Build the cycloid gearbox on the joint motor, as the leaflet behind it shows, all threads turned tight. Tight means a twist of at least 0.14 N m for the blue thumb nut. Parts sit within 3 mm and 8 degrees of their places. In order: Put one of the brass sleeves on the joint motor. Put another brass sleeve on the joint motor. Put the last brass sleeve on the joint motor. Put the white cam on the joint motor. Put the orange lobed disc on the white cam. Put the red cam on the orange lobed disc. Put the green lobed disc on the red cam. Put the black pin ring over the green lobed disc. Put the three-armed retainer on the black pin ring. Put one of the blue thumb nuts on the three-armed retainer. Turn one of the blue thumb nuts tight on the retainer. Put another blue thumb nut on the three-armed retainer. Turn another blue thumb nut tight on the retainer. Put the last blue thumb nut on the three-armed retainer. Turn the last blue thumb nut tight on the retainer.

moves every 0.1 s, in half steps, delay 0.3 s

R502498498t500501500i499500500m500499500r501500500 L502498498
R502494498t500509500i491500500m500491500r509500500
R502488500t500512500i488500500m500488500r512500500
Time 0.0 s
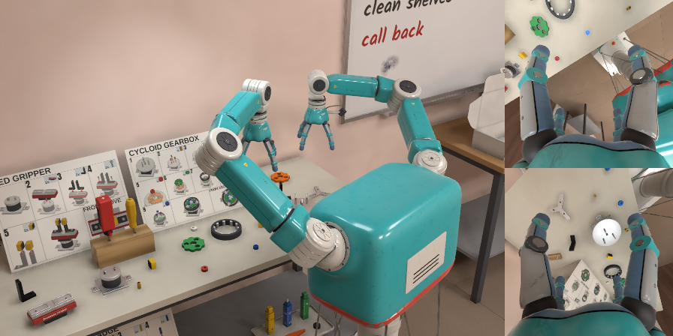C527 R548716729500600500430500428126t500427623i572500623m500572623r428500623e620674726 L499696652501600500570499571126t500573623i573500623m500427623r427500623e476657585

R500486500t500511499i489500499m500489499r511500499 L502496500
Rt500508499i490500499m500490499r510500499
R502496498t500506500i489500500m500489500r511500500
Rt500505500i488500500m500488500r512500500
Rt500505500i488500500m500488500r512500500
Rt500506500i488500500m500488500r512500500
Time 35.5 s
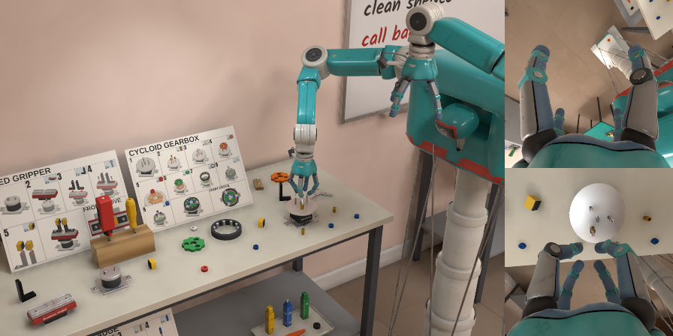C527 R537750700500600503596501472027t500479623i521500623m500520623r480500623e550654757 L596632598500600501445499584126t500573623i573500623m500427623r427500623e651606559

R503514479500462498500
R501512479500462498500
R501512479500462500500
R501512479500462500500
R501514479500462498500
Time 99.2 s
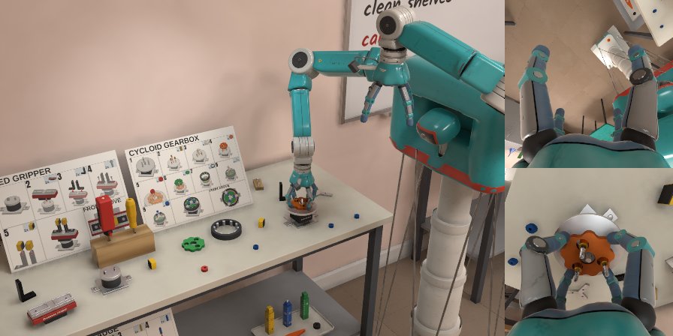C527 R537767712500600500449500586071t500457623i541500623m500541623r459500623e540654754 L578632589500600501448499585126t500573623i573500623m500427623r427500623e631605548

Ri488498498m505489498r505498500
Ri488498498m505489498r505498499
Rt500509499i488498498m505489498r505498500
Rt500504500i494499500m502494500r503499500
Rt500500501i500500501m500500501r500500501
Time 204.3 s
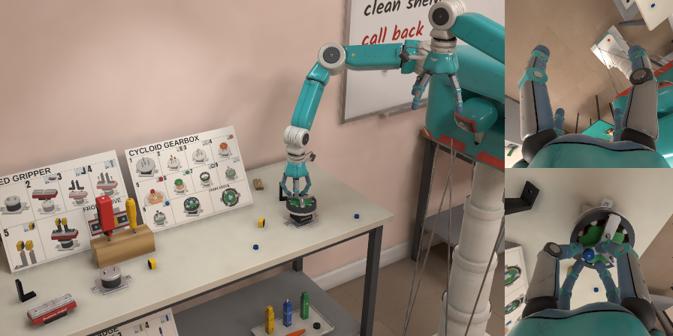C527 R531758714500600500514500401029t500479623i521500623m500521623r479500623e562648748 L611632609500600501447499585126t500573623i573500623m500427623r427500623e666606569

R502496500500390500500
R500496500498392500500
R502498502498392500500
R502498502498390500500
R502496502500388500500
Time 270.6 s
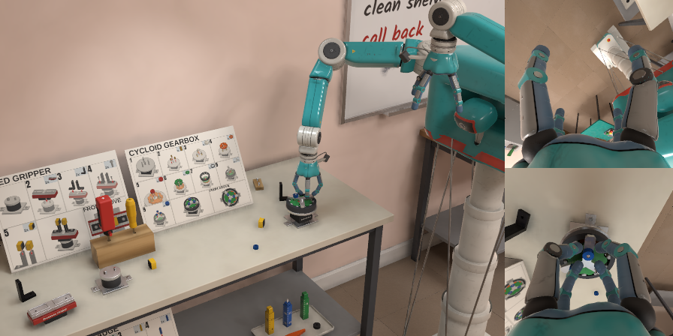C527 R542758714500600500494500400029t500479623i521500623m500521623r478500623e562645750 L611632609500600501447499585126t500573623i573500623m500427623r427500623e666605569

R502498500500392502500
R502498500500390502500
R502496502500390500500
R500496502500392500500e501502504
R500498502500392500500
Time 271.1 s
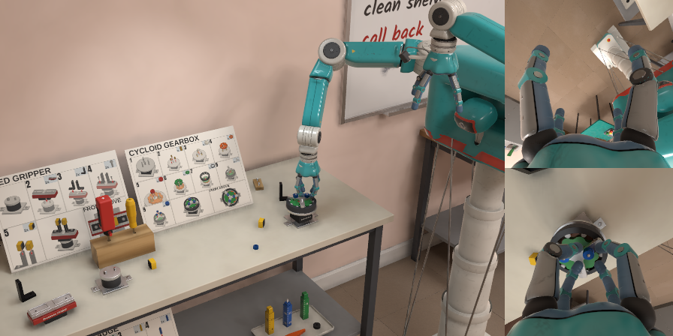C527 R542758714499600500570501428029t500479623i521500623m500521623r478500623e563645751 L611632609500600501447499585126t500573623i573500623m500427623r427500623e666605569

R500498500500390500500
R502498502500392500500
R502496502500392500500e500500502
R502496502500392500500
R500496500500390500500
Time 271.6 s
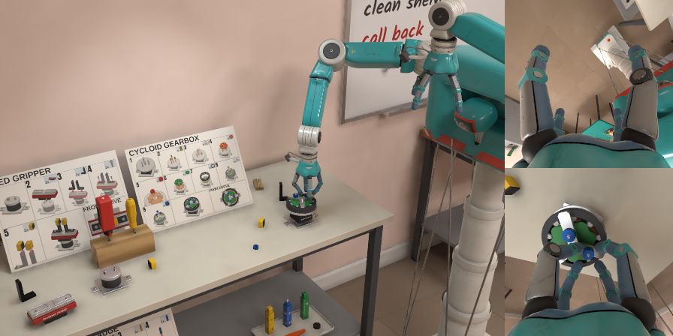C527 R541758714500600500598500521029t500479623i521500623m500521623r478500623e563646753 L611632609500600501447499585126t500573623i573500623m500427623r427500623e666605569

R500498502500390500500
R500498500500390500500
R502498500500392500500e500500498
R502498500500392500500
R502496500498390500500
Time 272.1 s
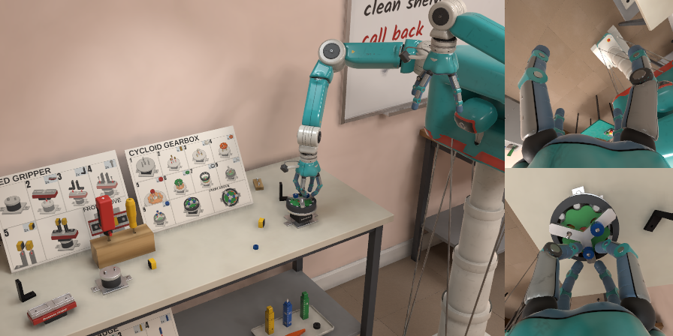C527 R541758714500600500535500594029t500479623i521500623m500521623r478500623e563647754 L611632609500600501447499585126t500573623i573500623m500427623r427500623e666605569

R502496502500390500500
R502498502500392500500
R502498500500392500500e500500498
R500498502500390500500
R500496500500392500500
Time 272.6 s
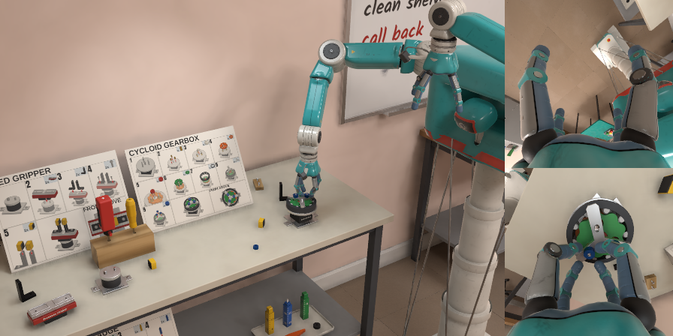C527 R542758714500600500448500585029t500479623i521500623m500521623r478500623e563647755 L611632609500600501447499585126t500573623i573500623m500427623r427500623e666605569

R500496502500392500500
R502496502500390500500e500500500
R502498502500390500500
R502498500500392500500
R500498502500396500500
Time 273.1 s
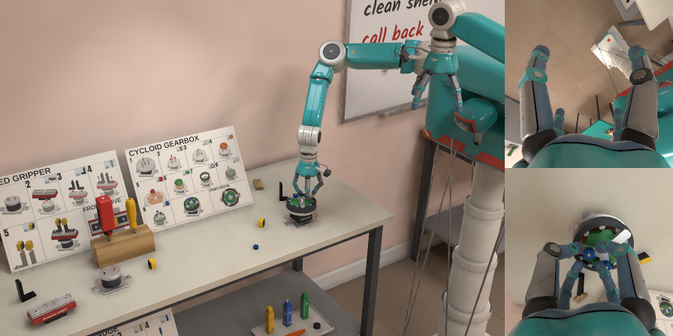C527 R542758714500600500400500492029t500479623i521500623m500521623r478500623e564648755 L611632609500600501447499585126t500573623i573500623m500427623r427500623e666605569

R500502502500420500500
R500506502500450500500e499504494
R502504500500476500500
hold
hold
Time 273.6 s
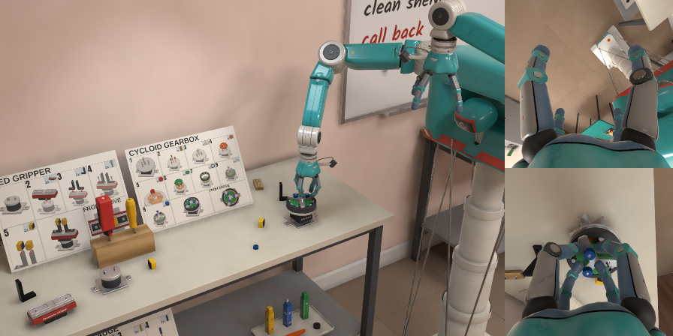C527 R542759715500600500441500419029t500479623i521500623m500521623r478500623e564649756 L611632609500600501447499585126t500573623i573500623m500427623r427500623e666605569

hold
hold
R502498500
R502500500
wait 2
R500498500
hold
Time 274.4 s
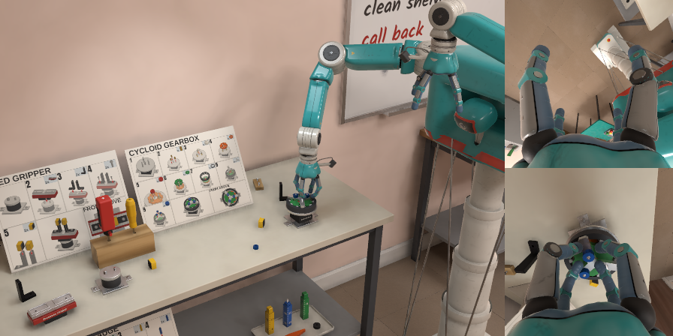C527 R542759714500600500447500415029t500479623i521500623m500521623r478500623e563649755 L611632609500600501447499585126t500573623i573500623m500427623r427500623e666605569

Rt500504500i495500500m500496500r503500500
Rt500505500m500495500r504500500
Ri494500500m500495500r504500500
Rt500505500i494500500m500495500r504500500
Rt500505500i494500500m500495500r504500500
Rt500505500i494500500m500495500r504500500
Rt500499500i499500499m500494500r505500500
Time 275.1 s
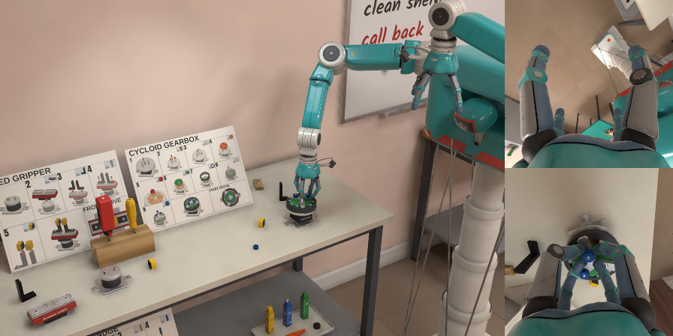C527 R541760714500600500447500415022t500482623i518500623m500518623r481500623e563649755 L611632609500600501447499585126t500573623i573500623m500427623r427500623e666605569

Ri499500499m500499499r503500500
Rt500513493i481500489m500482490r516500491
Rt500523486i469500478m500471478r528500480
R502498502500506500500t500523485i467500475m500469476r529500477
R502496502500542500500t500522486i468500476r528500479
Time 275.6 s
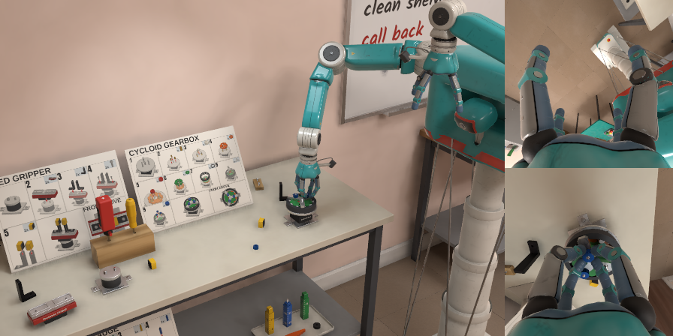C527 R541759714500600500447500415015t500485624i514500624m500514624r485500624e563649755 L612632609500600501447499585126t500573623i573500623m500427623r427500623e666605569

R502496502500582500500m500470477
R502496502500600500500
R502496502500604500500e500496498
R502496502500606500500
R502496502500606500500t500524484i465500472m500467473r531500476
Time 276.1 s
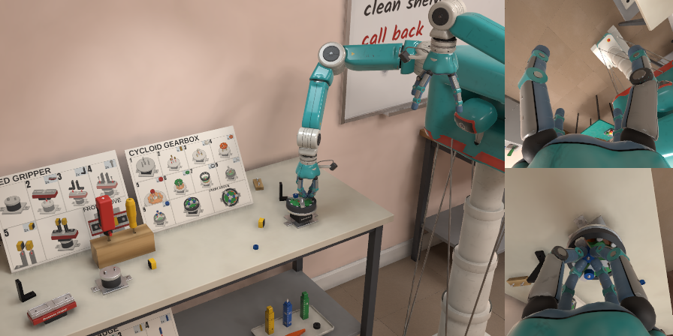C527 R541760714500600500424500436011t500488622i511500623m500512623r487500622e564650755 L611632609500600501447499585126t500573623i573500623m500427623r427500623e666605569

R502496502500606500500t500523484i466500473m500468474r530500477
R502496502500606500500t500524484i466500472m500467473r531501476e499494496
R502496502500606500500t500526481i463501467m500464469r534501472
R502496502500604500500t500528478i461501462m500462464r536501467
R504496501500604500500t500526481i462501466m500464468r534501471
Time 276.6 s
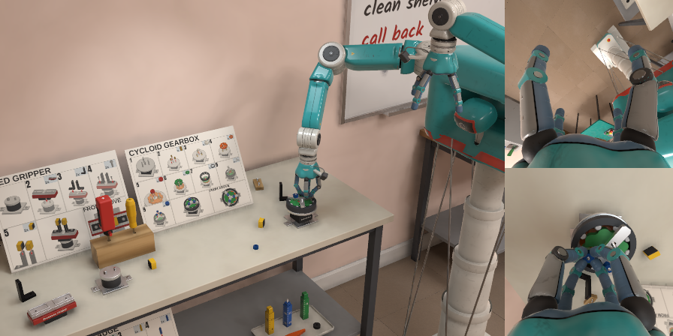C527 R541760714500600500404500527011t500488622i511500623m500512623r487500622e563650755 L611632609500600501447499585126t500573623i573500623m500427623r427500623e666605569

R504496501500606500500t500527480i462501465m500463467r535501470
R504496501500606500500t500528478i461501462m500462464r536501468e499492494
R504496501500606500500i461501462r536501468
R504496499500606500500i461501462r536501468
R504496499500606500500
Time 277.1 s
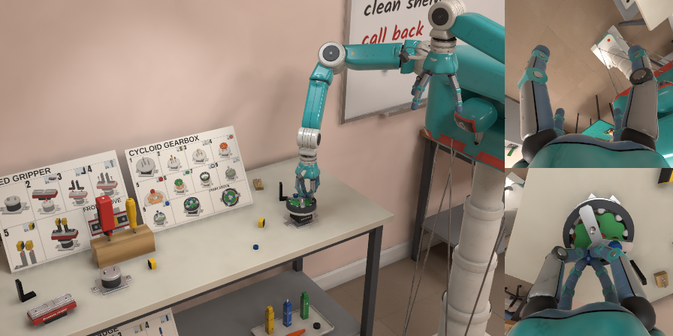C527 R541760714500600499468500595010t500488622i511500623m500512623r487500622e563649754 L611632609500600501447499585126t500573623i573500623m500427623r427500623e666605569

R504496499500604498500
R504496499500606498500e499494494
R504496499500606500500
R504494499500604500500
R504494499500590500500
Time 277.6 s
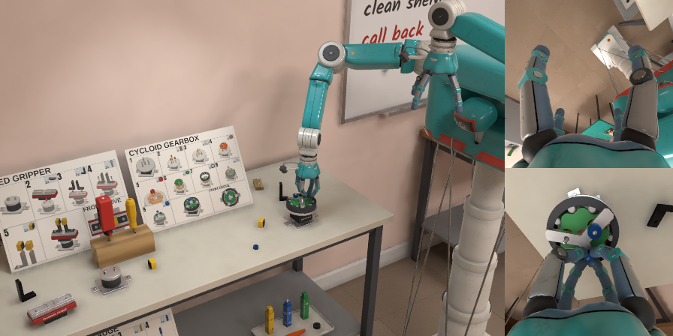C527 R541760714500600500560500580010t500488622i511500623m500512622r487500622e563648753 L611632609500600501447499585126t500573623i573500623m500427623r427500623e666605569

R502496500500576500500i461501462r536501468
R502496500500570500500i461501462r536501468
R502494500500568500500i461501462r536501468
R502496500500568500500i461501462r536501468e498494492
R502496500500568500500i461501462r536502468
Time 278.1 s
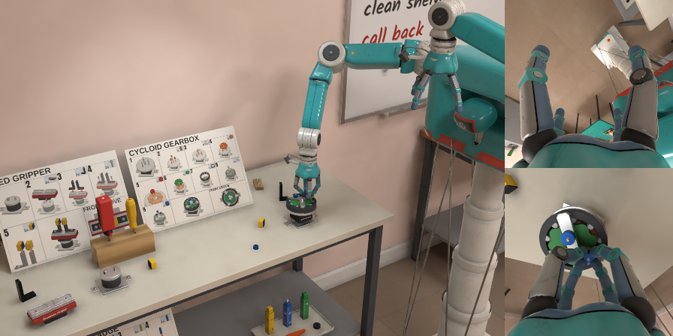C527 R541760715500600500600500506010t500488622i511500623m500512622r487500622e563647752 L611632609500600501447499585126t500573623i573500623m500427623r427500623e666605569

R502494500498570500500i461501462r536502468
R502494500498566500500i461501462r536502469
R498496498500542502500t500529477i463502464m499464467r537502468
Ri464502465m499466468r538502467
R496494499i464501465m499466468r538502467
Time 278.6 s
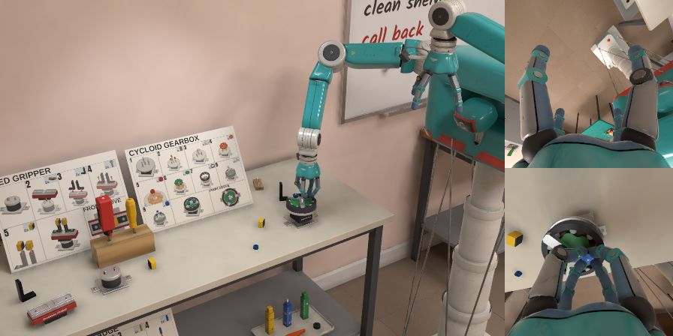C527 R542760715500600500588500453010t500488622i510500622m500511622r486500622e563647751 L611632609500600501447499585126t500573623i573500623m500427623r427500623e666605569

R496494499498502500500t500531476i464501466m499466469r538501467
Ri464501466m499466469r538501467
Rt500524483i470501476m499472478r531501477
Rt500509495i488501493m499489494r512501494
Rt500499500i501500500m500501500r499500500
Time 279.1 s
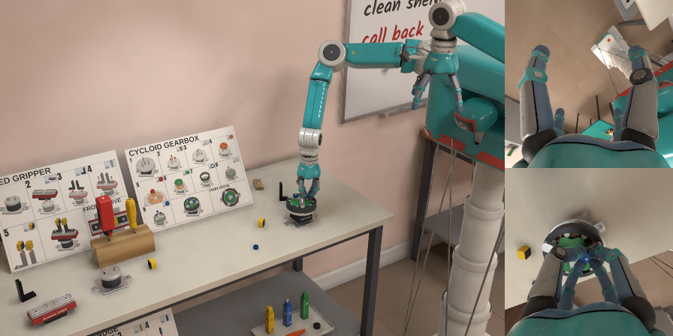C527 R542760714500600500574500433010t500486623i509500622m500509622r485500623e562646751 L612632609500600501447499585126t500573623i573500623m500427623r427500623e666605569

Rt500498500i502500500m500502500r498500500
Rt500497500i502500500m500503500r497500500
Rt500497499i502500499m500503499r497500499
Rt500494500i510500499m500509500r495500500
Rt500496500i511500499m500509500
Ri509500500m500507501
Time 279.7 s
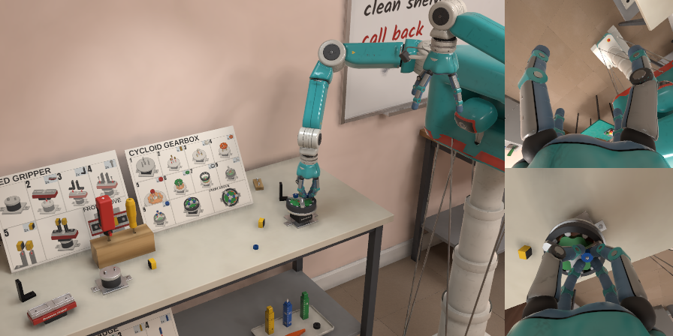C527 R542760714500600500574500432016t500483623i512500623m500513623r483500623e562646751 L612632609500600501447499585126t500573623i573500623m500427623r427500623e666605569

Ri503500501m500503501
hold
hold
R502494502
R502480502
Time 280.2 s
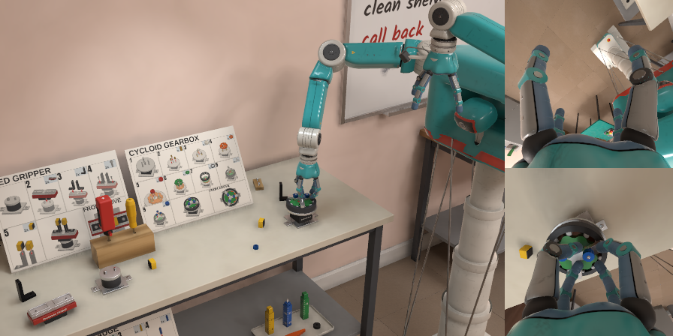C527 R541760714500600500574500432030t500478623i523500623m500522623r478500623e562646751 L611632609500600501447499585126t500573623i573500623m500427623r427500623e666605569

R500464500
R499446494500490500500
R497436488500480500500
R494446475500476500500
R492462465500478500500
R491478467500484500500
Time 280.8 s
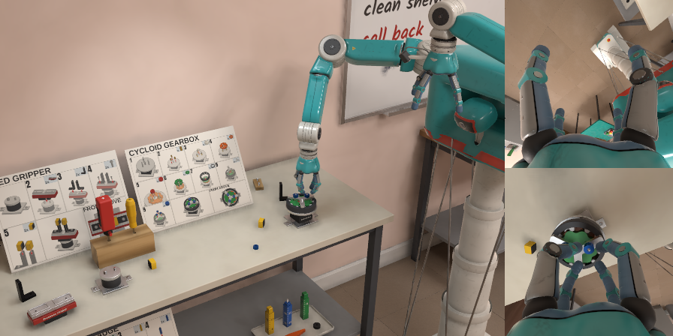C527 R541753714499600500576500435031t500478623i523500623m500522623r478500623e563642753 L611632609500600501447499585126t500573623i573500623m500427623r427500623e666605569

R492488475500490500500
R497494486
hold
R502498502
hold
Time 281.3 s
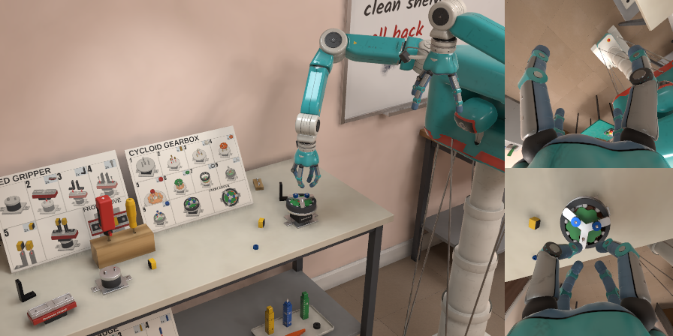C527 R539744706499600500585500448031t500478623i523500623m500522623r478500623e563638751 L611632609500600501447499585126t500573623i573500623m500427623r427500623e666605569

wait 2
B504500500
B515500499
B529500497
B542500496
B551500494
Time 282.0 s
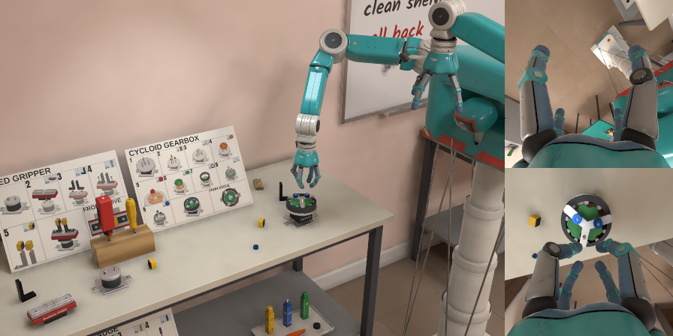C527 R539744706499600499586500448031t500478623i523500623m500522623r478500623e562638750 L611632609500600501447499585126t500573623i573500623m500427623r427500623e665605568

B556499493
B556499493
R505494505500500500500 B551499497
B540499500
R504496501 B527499501
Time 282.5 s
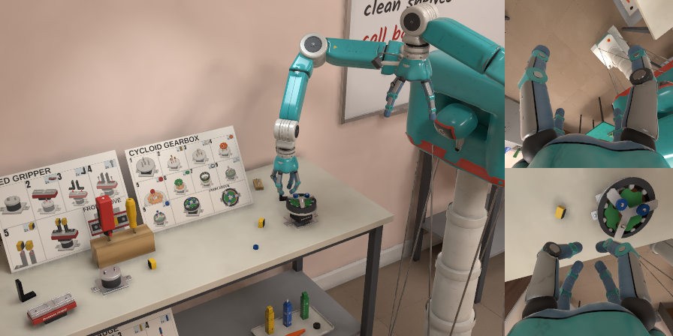C527 R519744695500600500585500447031t500478623i523500623m500522623r478500623e544638739 L590633596500600501448499585126t500573623i573500623m500427623r427500623e644605556

hold
hold
hold
hold
hold
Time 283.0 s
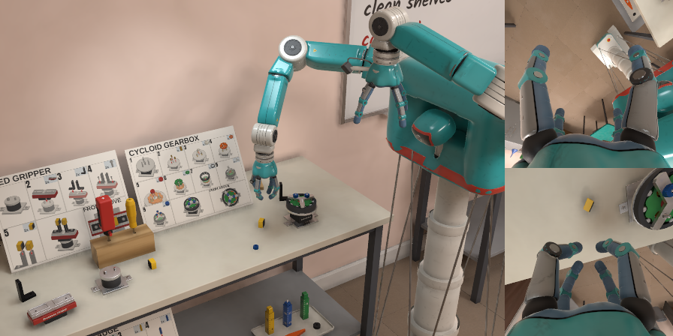C527 R504745687500600500584500446031t500478623i523500623m500522623r478500623e529638731 L574633588501600501449499586126t500573623i573500623m500427623r427500623e628605547

hold
hold
hold
hold
hold
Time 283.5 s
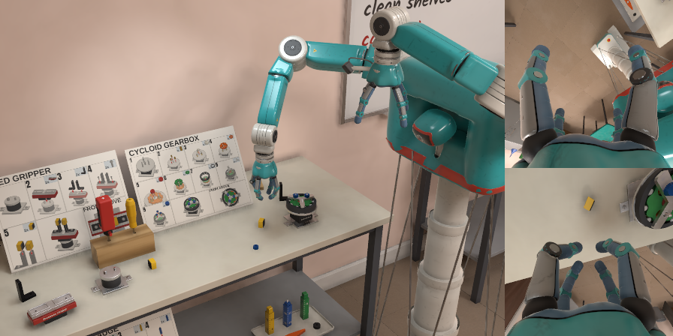C527 R504744687500600500585500447031t500478623i523500623m500522623r478500623e529638731 L574633588500600501449499586126t500573623i573500623m500427623r427500623e628605547

R495512489500496500500 B500500500
R493526477500490500500
R488544464502482500500
R483558451500474500500
R482564447500470500500
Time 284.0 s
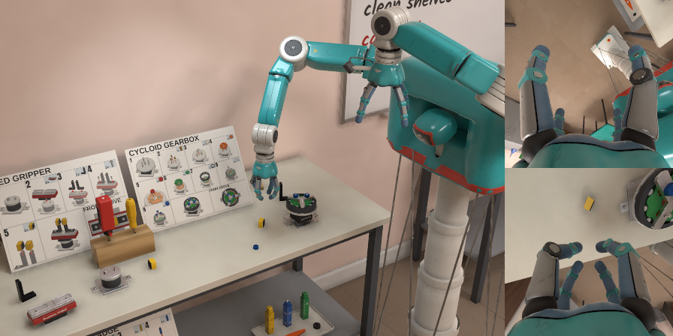C527 R504745686500600500585500448031t500478623i523500623m500522623r478500623e529639730 L575632588500600501449499586126t500573623i573500623m500427623r427500623e628605547

R480560449500470500500
R484550456500476500500
R488542464498482502500
R490530474498488502500
R494520483500492500500
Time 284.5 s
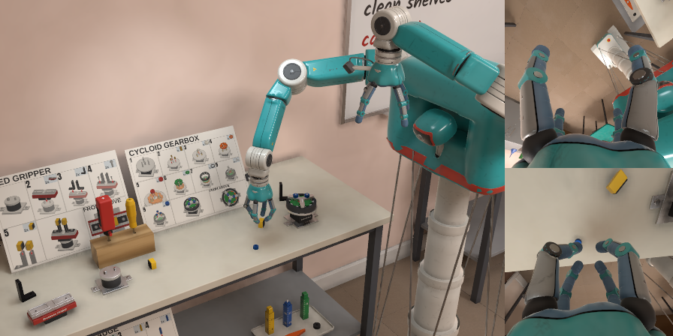C527 R499761674501600501595500468031t500478623i523500623m500522623r478500623e528655716 L575632588500600501449499586126t500573623i573500623m500427623r427500623e628605547

R498508492
hold
hold
hold
hold
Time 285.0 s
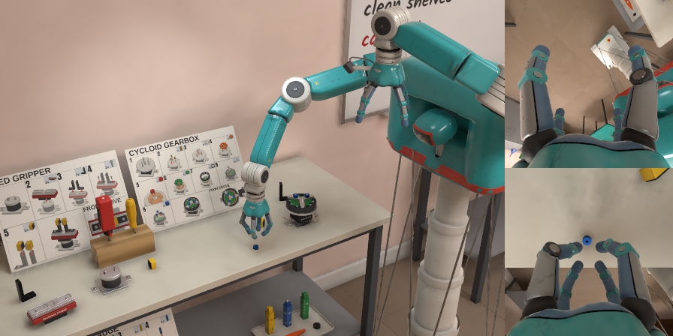C527 R497769667501600501598499479031t500478623i523500623m500522623r478500623e530665708 L575632588500600501449499586126t500573623i573500623m500427623r427500623e628605547

R500496502498456500500
R500496502498412500500
R502498502500396500500
R502498502500394500500
R502498500500394500500
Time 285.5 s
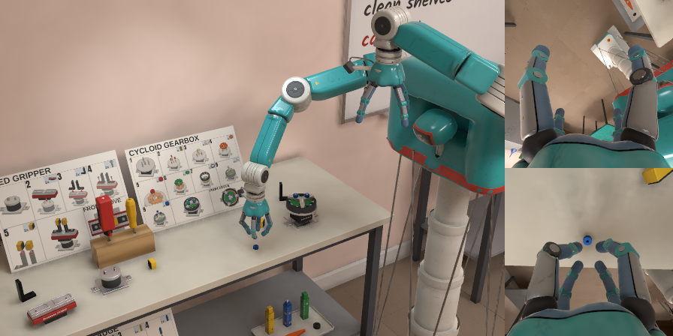C527 R497769667500600500600500491031t500478623i523500623m500522623r478500623e530665708 L575632588500600501449499586126t500573623i573500623m500427623r427500623e628605547

R500496500498392500500
R502496500498392500500
R503498503500394500500
R502498502500394500500
R500496502500394500500
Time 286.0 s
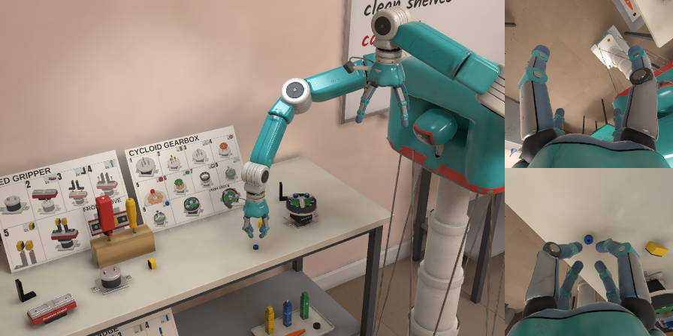C527 R497769667500600500563500577031t500478623i523500623m500522623r478500623e530667710 L575632588500600501449499586126t500573623i573500623m500427623r427500623e628605547

R500496500498392500500
R502498500498392500500
R502498502500394500500e500500498
R502496502500394500500
R500496500500394500500
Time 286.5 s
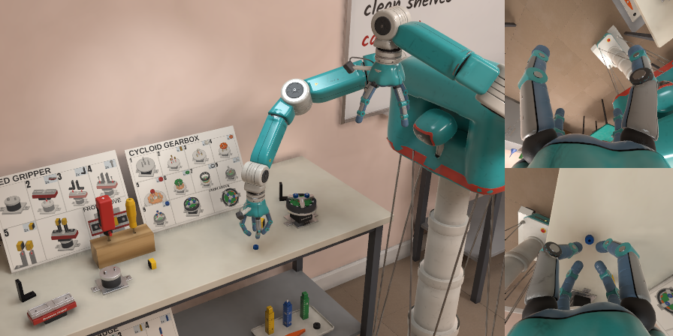C527 R497769667500600500470500595031t500478623i523500623m500522623r478500623e531668711 L575632588500600501449499586126t500573623i573500623m500427623r427500623e628605547

R500500502500398500500
R500510500500430500500
R500524500500464500500
R500534500498476500500
R500540500498474500500
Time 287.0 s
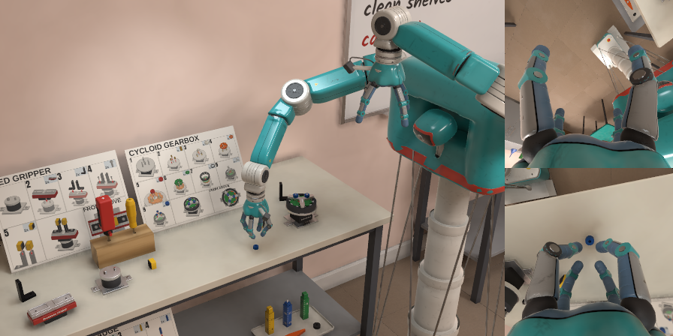C527 R497769667500600500407500537031t500478623i523500623m500522623r478500623e531669712 L575632588500600501449499586126t500573623i573500623m500427623r427500623e628605547

R498538500500476500500
R500532500500482500500
R502522500500490500500
R502516500500494500500
R500508500
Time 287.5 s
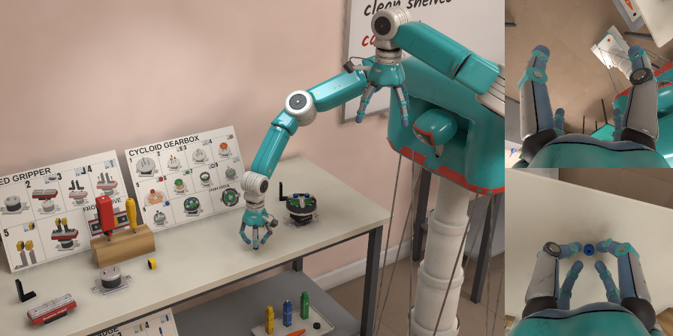C527 R496778667500600500400500501031t500478623i523500623m500522623r478500623e535677707 L575632588500600501449499586126t500573623i573500623m500427623r427500623e628605547

hold
hold
hold
Rt500505500i492500500m500496500r504500500
Ri491500500
